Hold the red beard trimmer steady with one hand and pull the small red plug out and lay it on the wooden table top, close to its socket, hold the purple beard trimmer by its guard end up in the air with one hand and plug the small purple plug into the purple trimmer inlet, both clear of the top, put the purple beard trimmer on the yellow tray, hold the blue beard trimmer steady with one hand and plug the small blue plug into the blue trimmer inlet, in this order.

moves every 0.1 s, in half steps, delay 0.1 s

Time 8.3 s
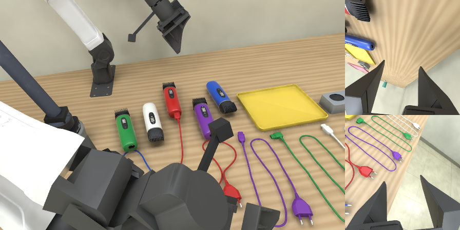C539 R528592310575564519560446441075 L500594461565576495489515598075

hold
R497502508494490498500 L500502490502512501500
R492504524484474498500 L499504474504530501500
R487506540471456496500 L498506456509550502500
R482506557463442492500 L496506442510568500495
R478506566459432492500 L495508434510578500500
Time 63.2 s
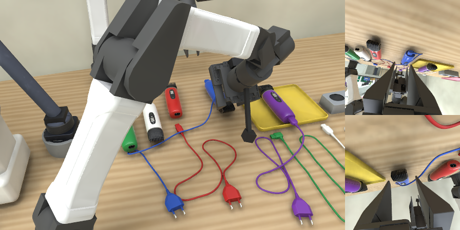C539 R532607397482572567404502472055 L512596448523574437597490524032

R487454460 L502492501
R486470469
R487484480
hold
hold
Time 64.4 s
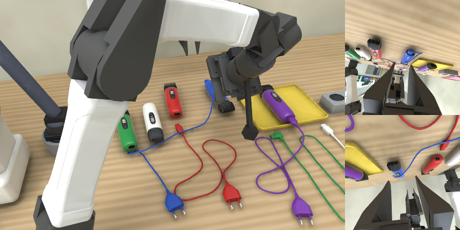C539 R530599390483571568404503472055 L512596449523574437597490524032

done
